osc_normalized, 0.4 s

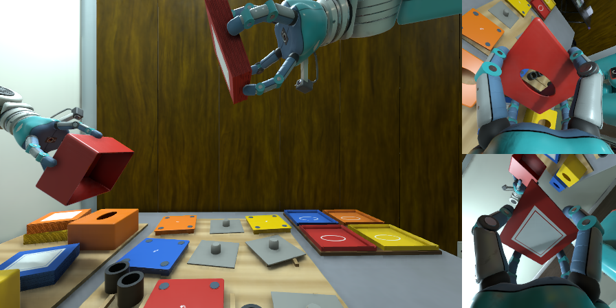R 436 -10 395, 1 94 -35, -100 4 8, 97, tips 0 -56 124, 54 0 124, 0 54 124, -54 0 124. L 548 323 236, 1 -84 -54, -3 -54 84, 111, tips 0 62 125, 64 0 125, 0 -62 125, -64 0 124. Base. Head 0 0. Camera 168 0 247, 100 0 0, 0 -100 0

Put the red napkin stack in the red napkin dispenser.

[0.000, 0.000, 0.000, 0.000, 0.000, 0.000, -0.31, 0.000, -0.009, -0.006, 0.000, 0.000, 0.000, 0.006, 0.012, 0.000, 0.000, 0.000, 0.000, -0.138, -0.402, 0.193, -0.469, 0.015, -0.003, -0.52, 0.000, 0.000, 0.000, 0.000, 0.000, 0.000, 0.000, 0.000, 0.000, 0.000, 0.000, 0.000, 0.000, 0.000, 0.000, 0.000, 0.000]
